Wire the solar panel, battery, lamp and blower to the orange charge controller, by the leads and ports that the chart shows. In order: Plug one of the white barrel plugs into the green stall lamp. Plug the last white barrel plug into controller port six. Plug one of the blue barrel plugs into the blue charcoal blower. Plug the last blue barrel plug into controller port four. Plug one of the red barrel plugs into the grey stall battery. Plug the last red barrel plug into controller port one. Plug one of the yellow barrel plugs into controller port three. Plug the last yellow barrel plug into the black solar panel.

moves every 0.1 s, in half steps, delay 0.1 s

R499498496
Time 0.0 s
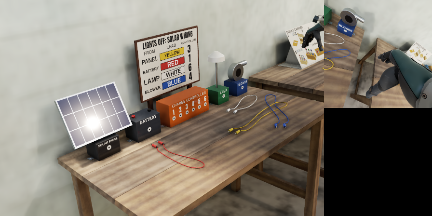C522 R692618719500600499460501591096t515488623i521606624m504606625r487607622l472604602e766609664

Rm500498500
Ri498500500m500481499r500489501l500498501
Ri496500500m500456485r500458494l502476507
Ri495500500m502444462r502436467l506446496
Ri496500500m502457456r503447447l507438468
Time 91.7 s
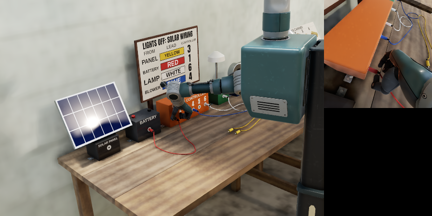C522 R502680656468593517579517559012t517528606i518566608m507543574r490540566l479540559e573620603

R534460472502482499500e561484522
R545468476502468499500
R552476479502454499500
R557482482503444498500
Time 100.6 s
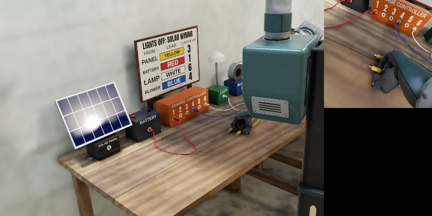C522 R573693627475594476432500573007t518531606i518562608m507543574r490540566l478539559e637576606

Ri500495500
Rt499502500i500495500
Rt499503500i499500500
R499498498t500502499i501498499
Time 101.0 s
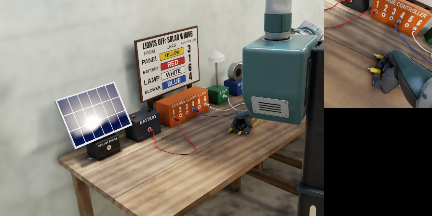C522 R573693626475594476432500573003t518533606i518558608m507543574r490540566l478539559e637576606

R498492497t500504497i501495497m500500497r500500497l501501498
R498482497t501507496i502492495
R498472497t500504498i500495497m500500497r500500497l501501497e525490486
R499458496t500502500i500496499m500500497r500500497l501500498
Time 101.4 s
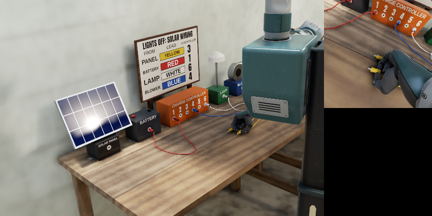C522 R573691627475594476432500573001t518534605i519557607m507543572r490540564l479539558e639576605

R498444494m500500497r500500497l500500498
R498428494t500503499m500500497r500500497l500500498
R498424494i501496498m500500497r500500497l500500498
R495438494
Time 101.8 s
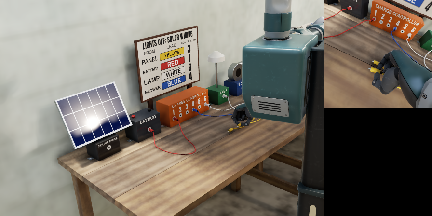C522 R573680627475594477432500573001t518534606i518557608m507543568r490540561l479540555e648572597

R492458493t500504498i501495498m500500497r500501498l500501498
R494480495t500503498i500496498m500501498
R496494495
Ri501496498r499501499l500501499
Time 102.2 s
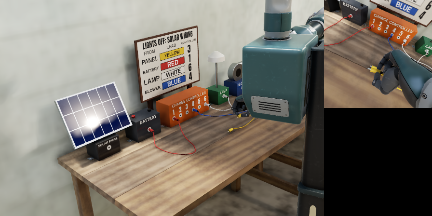C522 R573670627475594476432500573001t518534606i519556608m507544565r490541558l479541553e648563597

hold
hold
hold
R498502494
